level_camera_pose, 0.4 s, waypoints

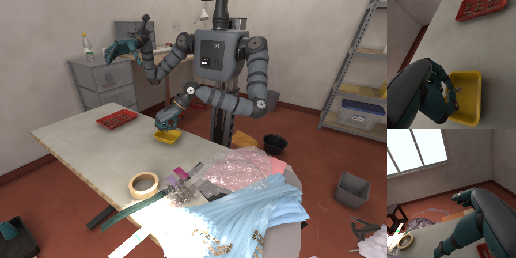R -272 147 748, 23 59 -78, -88 -23 -42, 96, tips 15 -12 123, 21 106 124, 4 106 125, -13 107 122, -28 104 102. L -111 417 649, -1 100 3, 99 1 12, 0, tips 17 -36 106, 19 -54 108, 7 -45 64, -10 -42 57, -22 -41 52. Camera 464, 1 53 85, 100 -2 0
R432537437523559422412477458096t500500500i500500500m500500500r500500500l500500500 L472604412499600503599501512000t500500500i500500500m500500500r500500500l500500500

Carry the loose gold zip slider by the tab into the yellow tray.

L472606413500600500600500506000t500495497i500504498
